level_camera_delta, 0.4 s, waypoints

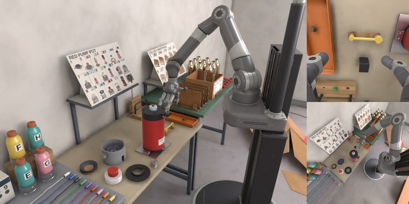R 114 740 1518, -2 100 0, -54 -1 -84, 102, tips 0 -69 176, 30 125 157, 0 57 178, -30 125 157. Base. Camera 930, 0 42 91, 100 1 0

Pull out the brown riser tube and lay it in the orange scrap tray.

R501434503499501500469t500514500i500500501m500480486r500500500
